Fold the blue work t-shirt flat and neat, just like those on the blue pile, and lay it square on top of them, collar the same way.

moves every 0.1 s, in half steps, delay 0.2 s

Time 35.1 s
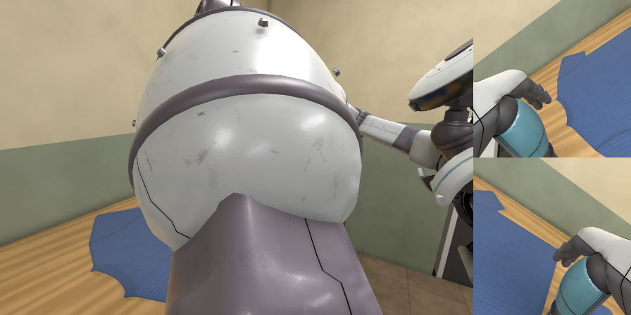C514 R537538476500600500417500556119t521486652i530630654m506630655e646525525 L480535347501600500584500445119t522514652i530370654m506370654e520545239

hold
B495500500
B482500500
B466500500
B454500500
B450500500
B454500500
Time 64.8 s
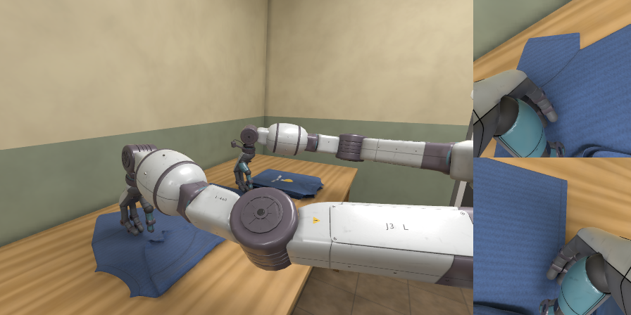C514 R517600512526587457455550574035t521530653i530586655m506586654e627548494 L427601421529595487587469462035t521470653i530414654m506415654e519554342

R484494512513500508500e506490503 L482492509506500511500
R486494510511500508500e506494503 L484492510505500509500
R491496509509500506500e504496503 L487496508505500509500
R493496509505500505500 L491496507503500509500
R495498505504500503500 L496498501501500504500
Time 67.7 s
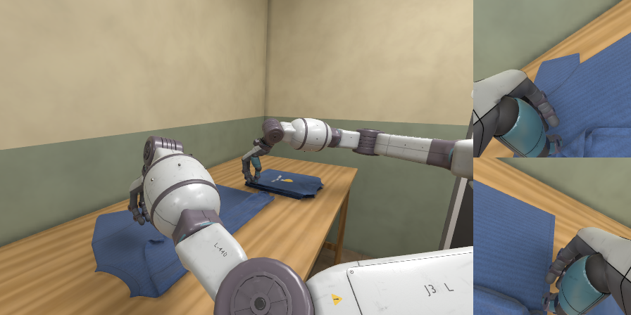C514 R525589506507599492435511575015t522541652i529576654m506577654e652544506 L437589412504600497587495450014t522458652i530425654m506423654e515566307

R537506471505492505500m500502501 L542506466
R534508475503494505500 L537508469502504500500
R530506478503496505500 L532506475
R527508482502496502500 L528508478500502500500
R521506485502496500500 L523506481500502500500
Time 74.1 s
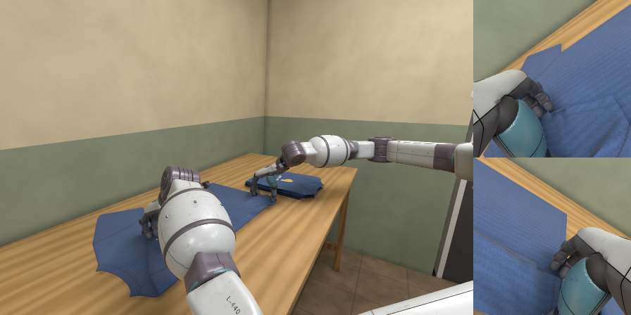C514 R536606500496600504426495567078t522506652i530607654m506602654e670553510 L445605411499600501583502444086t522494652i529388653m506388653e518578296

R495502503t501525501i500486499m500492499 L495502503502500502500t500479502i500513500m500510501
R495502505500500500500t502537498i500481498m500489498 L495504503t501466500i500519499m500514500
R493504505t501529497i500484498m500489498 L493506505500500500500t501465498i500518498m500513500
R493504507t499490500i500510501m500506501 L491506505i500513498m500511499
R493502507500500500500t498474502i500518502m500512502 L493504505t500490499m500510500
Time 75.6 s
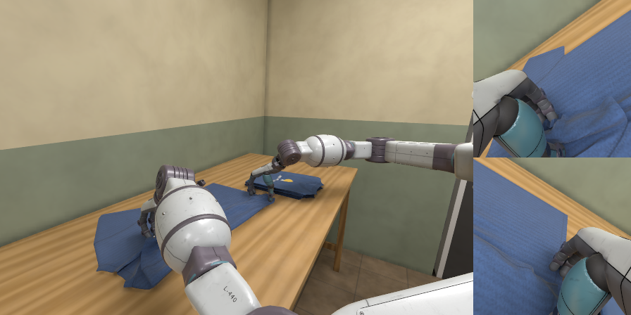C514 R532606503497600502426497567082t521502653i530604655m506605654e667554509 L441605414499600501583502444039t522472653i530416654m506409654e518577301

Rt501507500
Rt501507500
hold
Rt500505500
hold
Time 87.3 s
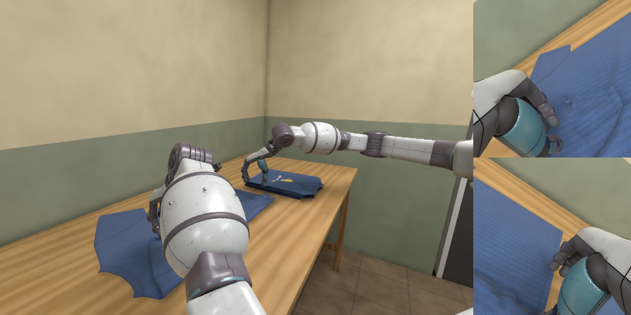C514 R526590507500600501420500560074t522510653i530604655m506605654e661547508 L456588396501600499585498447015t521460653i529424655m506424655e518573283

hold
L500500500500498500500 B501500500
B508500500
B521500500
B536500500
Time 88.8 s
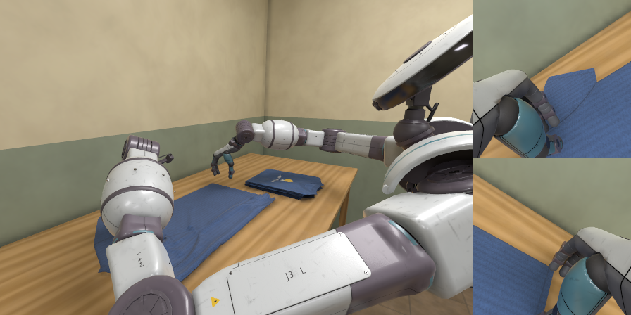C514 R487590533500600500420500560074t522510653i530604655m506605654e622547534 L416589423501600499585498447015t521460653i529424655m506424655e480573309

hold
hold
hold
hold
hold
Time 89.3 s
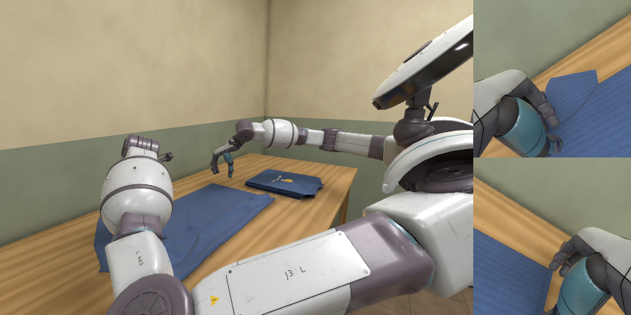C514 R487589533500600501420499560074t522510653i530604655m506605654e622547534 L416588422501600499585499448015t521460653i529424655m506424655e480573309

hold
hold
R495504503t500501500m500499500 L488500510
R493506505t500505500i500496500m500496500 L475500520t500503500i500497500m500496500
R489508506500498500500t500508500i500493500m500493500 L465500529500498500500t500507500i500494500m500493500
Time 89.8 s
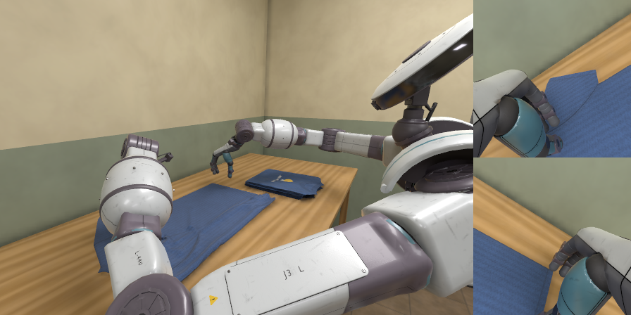C514 R487589533500600501420499560074t522510653i530604655m506605654e622547534 L416588422501600499585499448015t521460653i529424655m506424655e480573309

R487508508t499510500i500490500m500490500 L458500532
R485510508500498500500t499511500i500490500m500489500 L454502537
R484512510500498500500t500510500i500489500m500489500 L447502538502498502500
R482514509500498500500t500509500i500489500m500489500 L445502540
R482512511500498500500t500509500i500494500m500495500 L445502542499498504500e495482558
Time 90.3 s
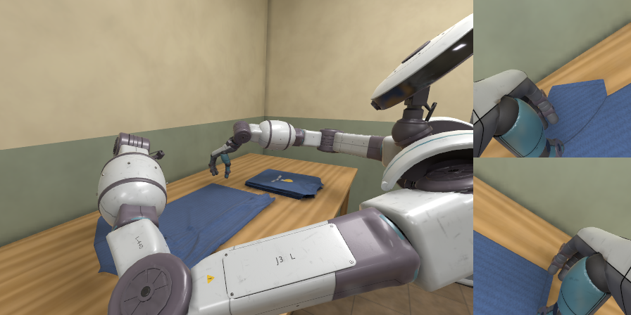C514 R484591535500600501419500559052t521521653i530594655m506594654e619548533 L406588430502600499586498448028t521466653i530418655m506418655e478572321

R482512511500498500500t500502500i500496500m500496500 L446502544e494476562
R482512511500498500500t500503500 L447504542502498502500
R482514511500496500500t500502499i500496499 L451510539502496502500
R482512511t501510498i500492498m500496499 L454518533
R484510510500498502500t500502500i500501500m500499500 L461526530
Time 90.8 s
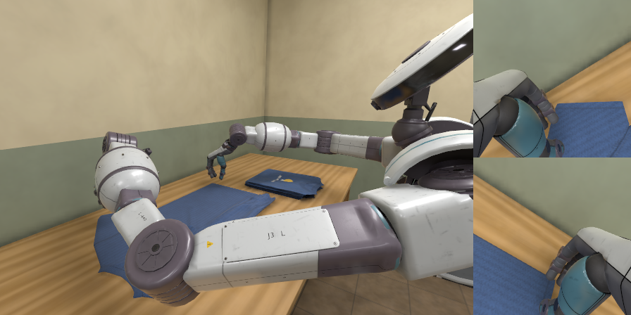C514 R479595538501600500418500557032t521531653i530583655m506583654e615549532 L392589441501600500586499450028t521466653i530418655m506418655e476567338

R487508508t500503500i500499500m500499500 L466532525500498502500
R489506506t499497501i500504501m500502500 L473530520
R491504505 L479526515
Rm500501500 L489516508
R500500500500498500500
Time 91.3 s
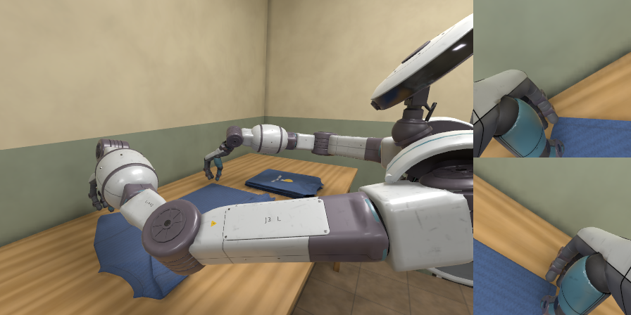C514 R475597540500600500417500556025t522536653i530580654m506582654e612551531 L381596449501600500587499451028t521466653i530418655m506417655e478564352

Rt500499500
hold
hold
hold
R500508500 L500508502500498500500
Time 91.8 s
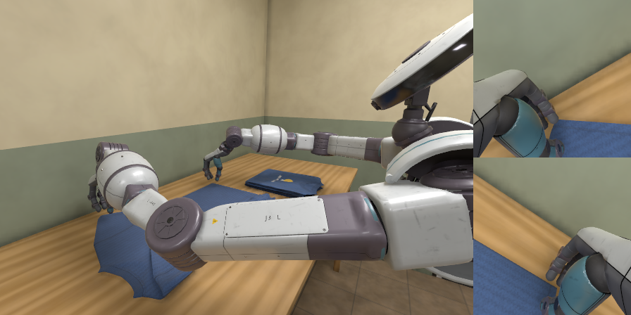C514 R474598541500600500417500555028t521534653i530582655m506583654e611551531 L380598450500600500588500452028t521466653i530418655m506418655e478565354

R500516502e500500500 L501514504
R498522502 L501520506
R498524502 L501520506
R500524500 L501520506
R500518500500502500500 L501516504
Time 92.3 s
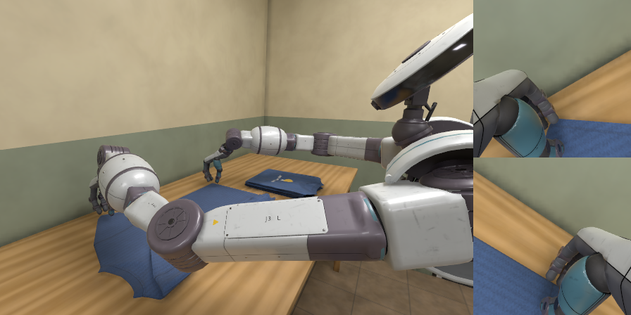C514 R474601541500600500417500555029t521534653i530582655m506583654e611551531 L380601451500600500588500452028t521466653i530418655m506418655e478566354

R500510500
L500502500
hold
hold
hold
R500502500 L500504500
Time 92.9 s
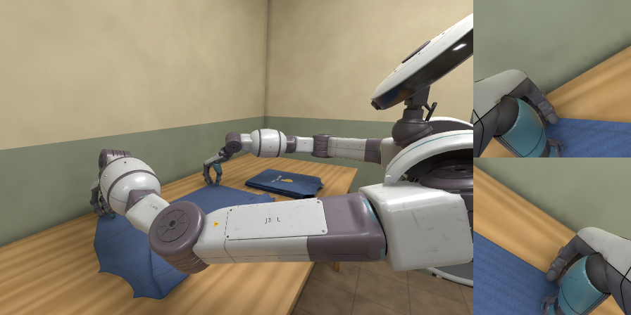C514 R474604541500600500417500556029t521534653i530582655m506583654e611553530 L380604452500600500588500452028t521466653i530418655m506418655e479567355

R500506500 L500506500
R500508500 L500508500
R500506502 L500506500
R500506500 L500506500
R500506500 L500506500
R500508500 L500508500
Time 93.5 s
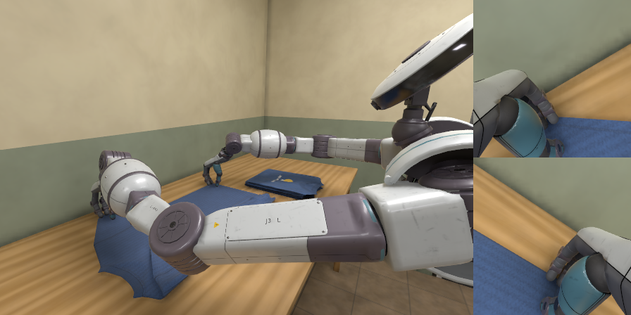C514 R474606541500600500417500556029t521534653i530582655m506583654e611554530 L380605452500600500588500452028t521466653i530418655m506418655e479568355

L500508500i500500499
R500510500 L500508500
L500508500500500500500
Rm500500501 Lm500500499
L498510500
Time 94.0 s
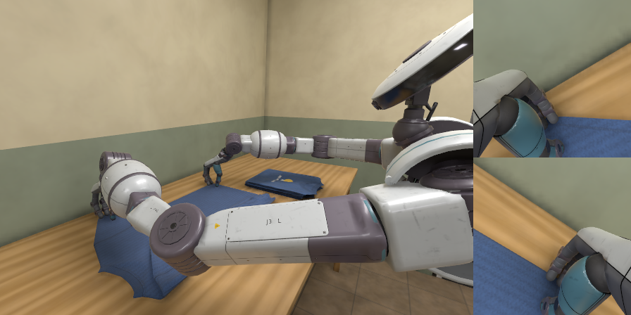C514 R474606541500600500417500556028t521534653i530582655m506583654e611554530 L380606452500600500588500452028t521466653i530418654m506418655e479568355

Li501499500
Rt501499501
hold
L498508502i500500501
hold
Lt500502501
Rt500502500i500498500m500498500 Lt500499500i500501500m500501500
R500510500t500506500i500495500m500494500 L500510500t500495500i500504500m500504501
R502510498i500495500 L502510498t500494500i500505500
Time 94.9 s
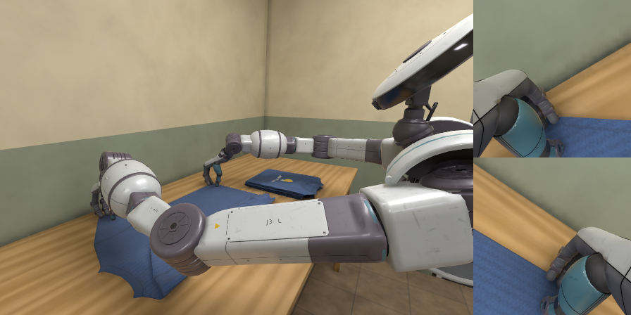C514 R474606541500600500417500556028t521534654i530583655m506582655e611554530 L380606452500600500588500452028t521466653i530418655m506418654e479568355

R504510499t500506500i500494500m500494500 L502510498i500505500m500505500
R504510499t500506500i500494500m500494500 L502510498t500495500i500506500m500506500
Rt500506500i500494500m500494500 L502510498t500494500i500506500m500506500
R502510498t500506500i500494500m500494500 L503510496t501494500i500506500m500505500
R502510498t500507500i500494500m500494500 L503510496t501494500i500506500m500506500
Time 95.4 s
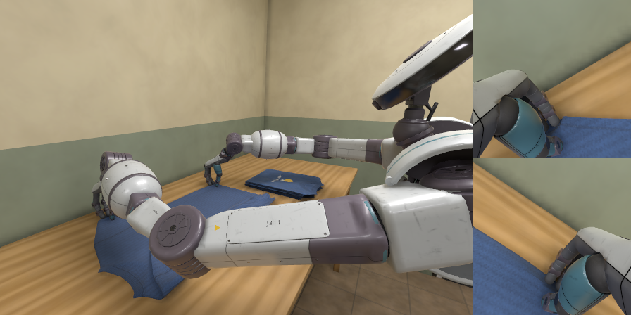C514 R475606540500600500417500556014t521540654i530575655m506574655e612555530 L381606451500600500588501452017t521461654i530424655m506424655e479569354

R502512498t500507499i500494499m500494499 L502510498t501494500i500506500m500506500
R504512499t500508499i500493499m500494499 L502510498t500494499i500507499m500506499
R504510499t500503499i500494500m500495500 L502510498t500493499i500507499m500506499
R502510498i500495500m500495500 L504510499t500494499i500506499m500505499
R502512498t501507498i500496498m500498499 Lm500505500
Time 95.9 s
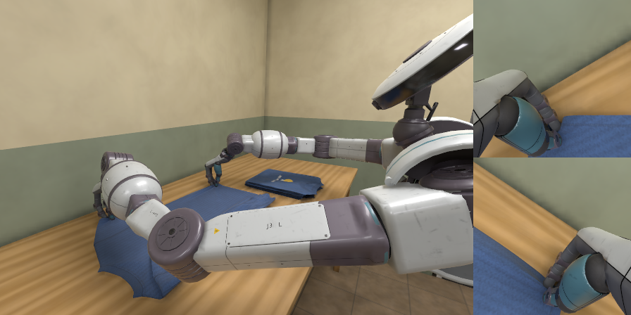C514 R476606540500600500417500556000t521547654i530567655m506566655e613555531 L382606451500600500588501453000t521453654i530434655m506433655e479570352

Rt501513497i500494497m500498498 L502512500t500494499i500501499
R502510500t502519494i499491496m501496497 Lt501495499i499503499m500501500
Rt502520494i499490496 L500510500t501490497i499507498m500502498
Rt502520494m500495498 Lt502485495i499511496m501504497
Ri500490496 Lt502484494i499511496m501505497
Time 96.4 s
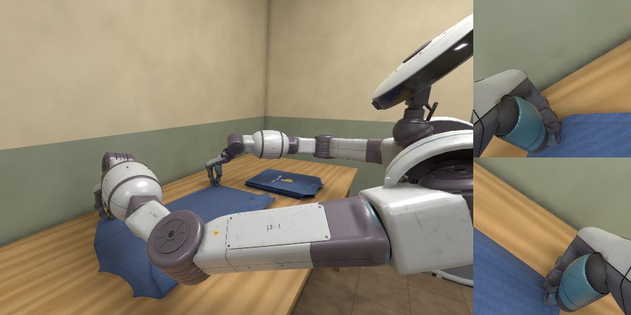C514 R476606539500600500417500556000t521547654i530564655m506564654e613555531 L383606450499600500588501453000t521450654i530436655m506437655e479571351

R500512500m500494498
Rt502520494
hold
Rt502521493i499489496m501494497
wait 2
R500508500500498498500 L498502500
R500506500 L500492500
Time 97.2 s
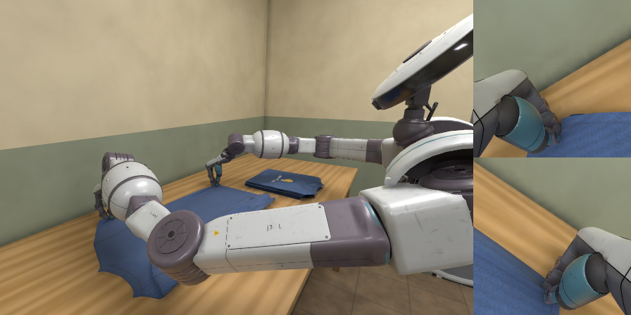C514 R477606539500600500417500556000t521548655i530564655m506564655e614555531 L383606450500600500588500452000t521449653i529437655m506436655e479571351

R500502500502498500500 L502480500500502500500
R502498500502500502500 L504470499
R504492499503500505500 L507462495502502502500
R504488499503500505500 L509456493503502505500
R507486497505500507500 L514454490505502507500
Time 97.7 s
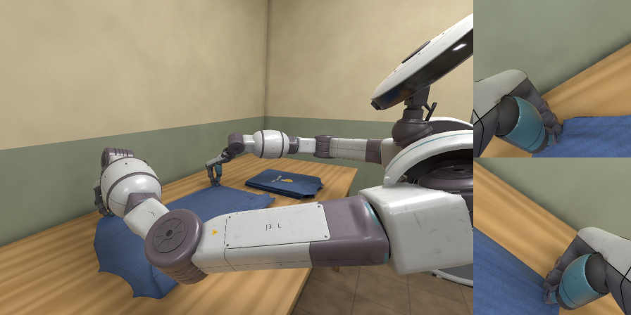C514 R477605539499600501417499555000t521548655i530564655m506563655e614555531 L384601450499600500587501452000t521449653i529437655m506436655e478569351

R509486495505500509500 L520456487505502509500
R511486496505500509500 L523458483505502509500
R511486496507500509500 L525458484507502509500
R511488496508500511500 L527460482508502511500e496504447
R511488492508500513500 L531462481508502511500
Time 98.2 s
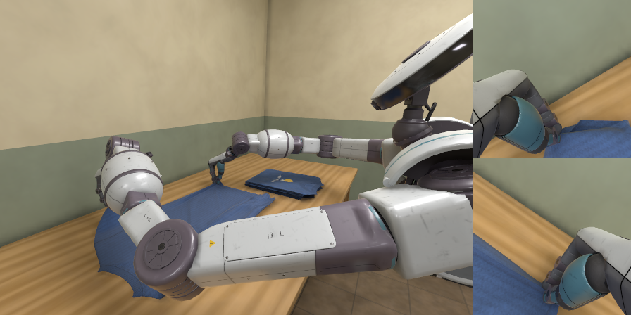C514 R479601539492600506417490555000t521548655i530563655m506563655e619555533 L388589447491600505586510450000t521449653i529437655m506436655e477570341

R515488492508500513500 L536466477508502511500
R515490492508500513500 L538468476508502511500
R516492490510500514500e532504505 L538468476508502513500
R518492491510500514500e534502505 L539470474508502513500
R518492489510500514500 L541474472510502514500
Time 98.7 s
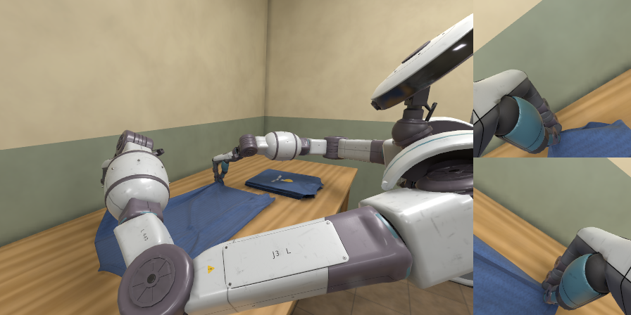C514 R482598537480597514419475554000t521548655i530563655m506563655e627557534 L397578441479597513583525450000t521449653i529437655m506436655e478573326

R518494489510500514500 L545478471510502514500
R518494489510500516500 L547480469510502514500
R520496491510500516500 L548482467510502514500e514510437
R520496489510500514500 L550486467508502513500e516508438
R518496489510500514500 L550488467508502513500e517510442
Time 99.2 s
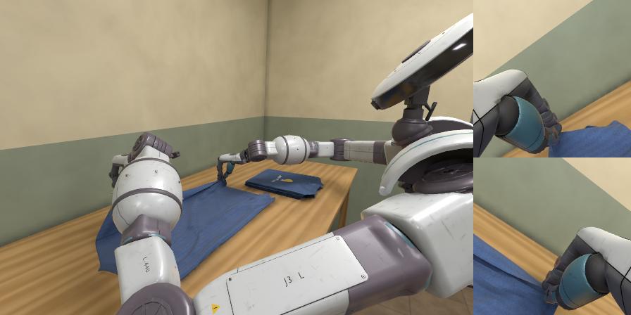C514 R486595535466591523424459551000t521548655i530563655m506563655e636559535 L409571434466591522578541452000t521449653i529437655m506436655e481577310

R518498489508500513500 L548494467510502514500e521514443
R518502489508498513500 L545498471508502511500e521512447
R511500494 L527498482e511504467
R502502498502500502500 L509500493502500502500e504500490
R498502502
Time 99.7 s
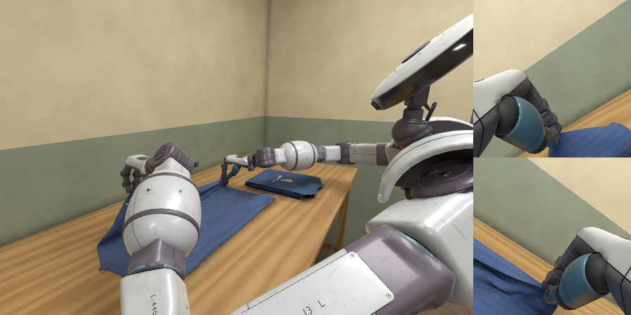C514 R491594532455584530430446546000t521548655i530563655m506563655e645563535 L421568426455584529571554454000t521449653i529437655m506436655e486580294

L498502502
hold
hold
R502500498
L500498500
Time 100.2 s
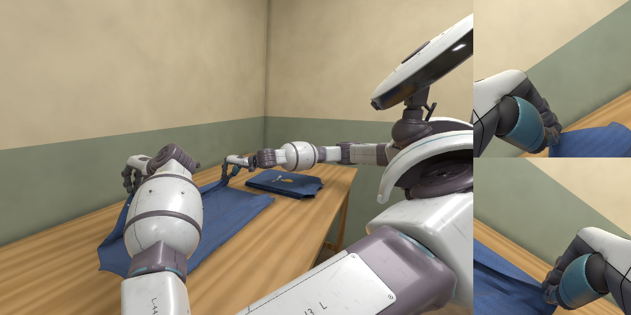C514 R491594532455584531430446546000t521548655i530563655m506563655e645564535 L421568426454584530571555455000t521449653i529437655m506436655e487580292

hold
hold
hold
hold
hold
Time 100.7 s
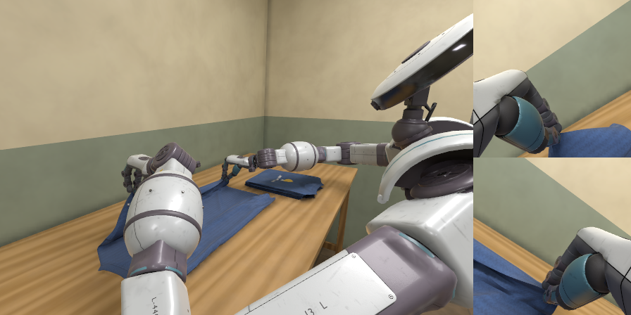C514 R491594532455584531430446546000t521548655i530563655m506563655e645564535 L421568426454584530571554455000t521449653i529437655m506436655e487580292

hold
hold
R507494497501500504500 L520498487501500504500
R513488492504500511500 L541496474505500509500
R520490487506500513500 L550496465506502511500
R520496487506500511500e524504500 L550504465507502509500
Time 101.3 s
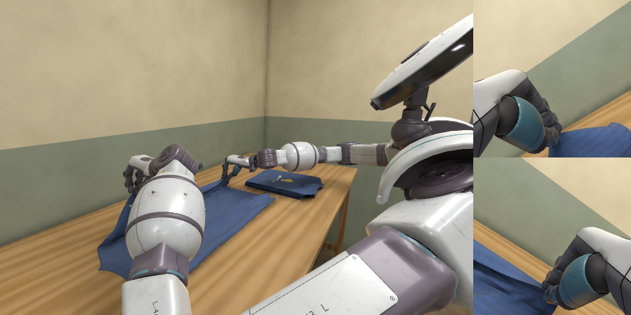C514 R491594531453583531431444546000t521548655i530563655m506563655e646564535 L424568424453583530569556455000t521449653i529437655m506436655e487580291

R518502489507500509500 L550512467507502507500
R516504490507500507500 L547516469505502507500e527498446
R516506488505500507500 L547518469503502507500e527494448
R516504490 L545520469503502505500e528498452
R516506490502500502500 L543524472e523494455
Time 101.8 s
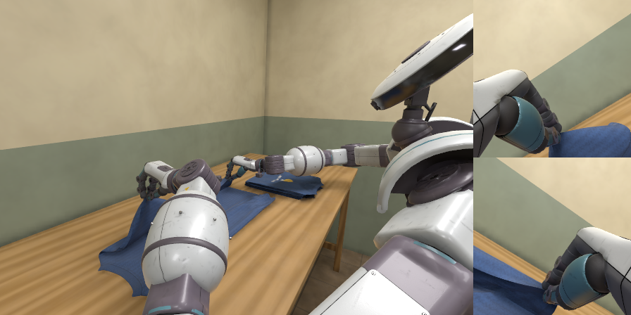C514 R496593528446576536437435542000t520548655i530563655m506563655e652566535 L437570415446576536563565458000t521449653i529437655m506436655e494582276

R514506490 L541526474502502500500
R513508492 L538530476500502500500
R511510492 L536532475
R511510492 L532534477
R509510493 L529536480500502500500
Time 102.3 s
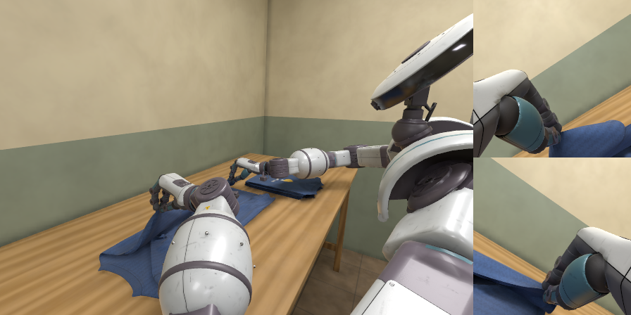C514 R500595525444575537438433541000t520548655i530563655m506563655e656568535 L449576408445574538561567458000t521449653i529437655m506436655e501580264

R509510495 L525538482
R507512493 L525540484
R507512493 L520542487498502500500
R505512495 L518544489e513492480
R505514497 L514546490500502498500e515496484
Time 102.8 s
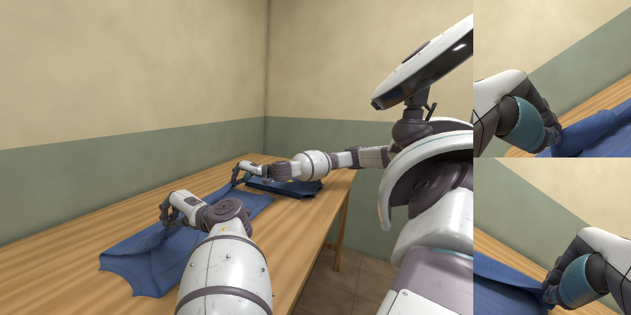C514 R503597523444575537438433541000t520548655i530563655m506563655e658569534 L457587403445574539561567457000t521449653i529437655m506436655e508580256

R503514496 L511546494500502498500e514506486
R502512498 L507540495
R500510498 L502532498500502500500
R500506500 L500522500
L500514500
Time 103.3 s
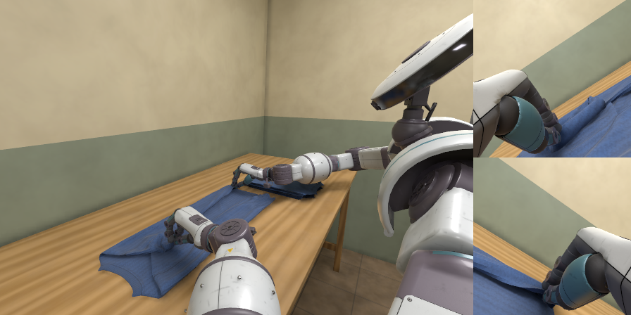C514 R504601523444575537438433541000t520548655i530563655m506563655e658570534 L460598401446575539560566456000t521449653i529437655m506436655e511580252

hold
L500502500
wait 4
L500502500
hold
hold
hold
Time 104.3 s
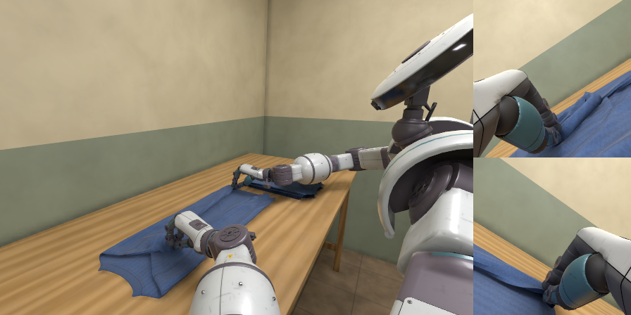C514 R504601523444575537438433541000t520548655i530563655m506563655e658571534 L460601401447575540560566456000t521449653i529437655m506436655e512581252

hold
R502502498500502502500
R505502495
R507500495
R507498497
hold
R500500498
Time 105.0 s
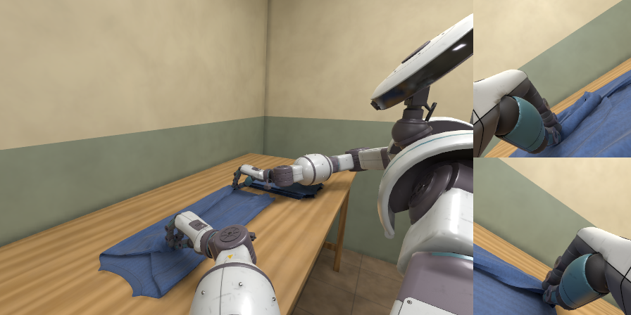C514 R505602522444574537439433542000t520548655i530563655m506563655e659571533 L460601401447575540560566456000t521449653i529437655m506436655e512582252

hold
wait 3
Rt502520493i499491496 L500498500t502485495
R502496500498500498500t502511496i499499499m500501499 L500496498498500498500t501493497i501499500m500499499
R502496500497500493500t501496498i500511500m500512500 L500496498497500495500t501507499i501490500m500488500
R502496500497500491500t501487499i500513500m500516500 L500496498495500493500t500516500i500483500m500483500
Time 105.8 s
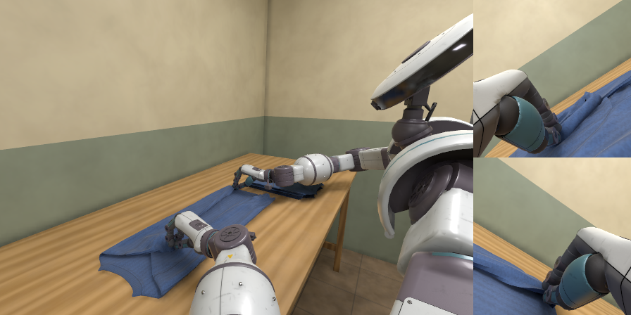C514 R505602521444574537438433542000t520548655i530563655m506563655e659571533 L460601401447575540560566456000t521449653i529437655m506436655e512581252

R500498500495498491500t502485500i500518500m500514500 L500498500493500493500t501517501
R500496500493498491500t501489500i500513499m500509500 L502498500493500493500i500490500m500492500
R500496500493500491500t500496500i500506500e493480505 L502498500493500491500t500504500
R500498500494500489500 L500498500492500489500
R498500500490500486500 L498498500490500486500
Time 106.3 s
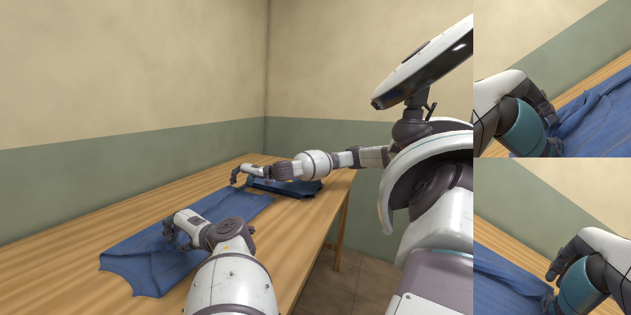C514 R506601521450580533433440544027t522534653i530582655m506581654e658568534 L460601401452580535564560452026t522465653i530419655m506419654e511579253

R498502500489500482500t500501500 L500498502488500484500
R498500502487500480500 L498498502487500482500
R500500502485500479500 L498500502485500479500
R498500502485500479500 L498500502483500479500
R498502502485500477500 L498500502483502479500
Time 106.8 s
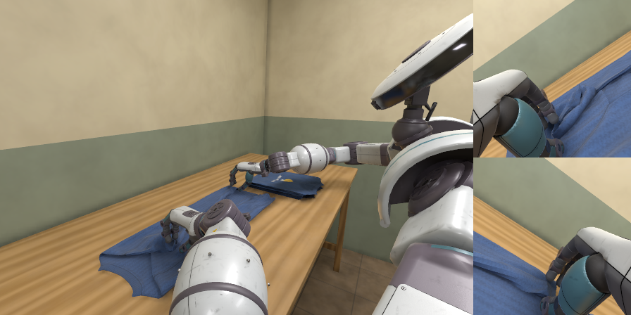C514 R506601521463590525425456549028t521534653i530582655m506582654e655563536 L460601400464590526572544447027t521466653i530418655m506418654e507577256

R498502500485500477500 L498500502485500479500
R498502500487500480500e473478504 L500500500485500481500
R500502498489500482500 L502500498487500482500e480492525
R502502498489500482500 L505502497487500482500
R507502495489500482500 L507502495486500484500
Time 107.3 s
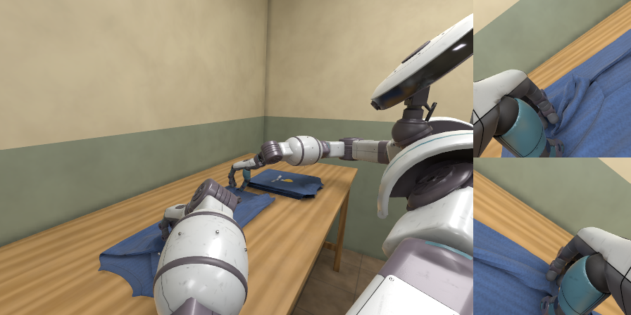C514 R506603521482598512419478554027t521534653i530582655m506582654e648558537 L461601400482598513578522442027t521466653i530418655m506418654e500577263

R509506493489500482500 L509504493488500484500
R509504493490500484500 L511504492490500486500
R511502492492500487500 L514504488490500488500
R514502490494500489500 L514502488491500491500
R514502490493500491500 L514500488493500491500
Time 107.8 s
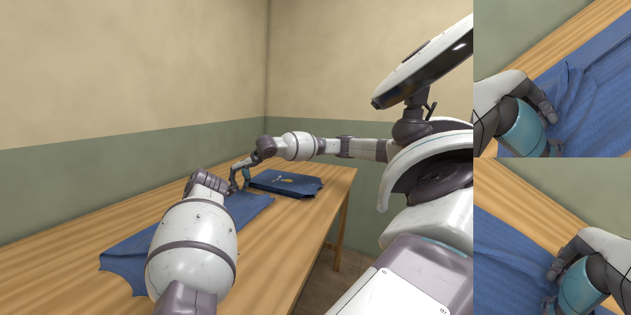C514 R509604519497600502417496555027t521534653i530582655m506582654e643555537 L464602398497600502580504440027t521466653i530418655m506418654e497575268

R511500492495500493500 L516500488495500493500
R513500492495500493500 L516500488495500493500
R514500490495500493500 L516502488495500493500
R514500490497500495500 L516502488495500495500
R516500490 L516500488496500497500
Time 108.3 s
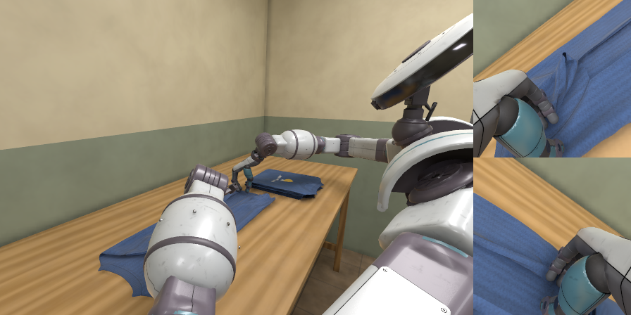C514 R513604516505600497417506555027t521534653i530582655m506582654e643555537 L469603394505600497580494440027t521466653i530418655m506418654e496574268

R516500490498500498500 L518498489498500498500
R516500490 L520498489
R518498489 L518498487
R520496487e514490502 L518498487
R518494489 L516496488
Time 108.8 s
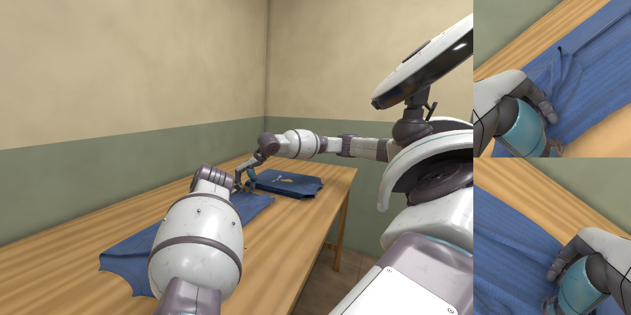C514 R517604513507600495417508555027t521534653i530582655m506582654e645554537 L474603391507600495580492441027t521466653i530418655m506418654e497573266

R511496494 L509498493
hold
R500502500 L500500500
L500500500
hold
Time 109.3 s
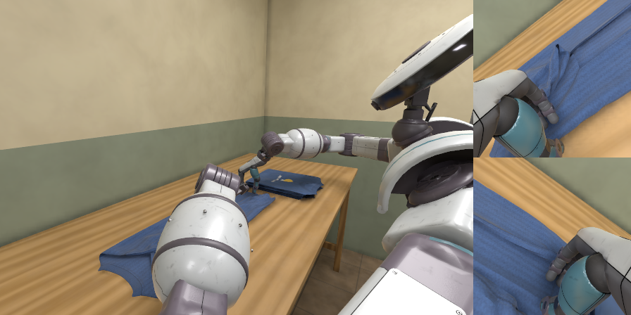C514 R520603511507600495417508555027t521534653i530582655m506582654e648553537 L477602389507600495580492441027t521466653i530418655m506418654e499572263

R500498500 L500498500
R498494502 L494484499502504500500e501488494
R498490502502496500500 L486468500504506503500e499478492
R498488500502494502500 L480464501503508505500
R498486500500494502500 L477468502504510503500
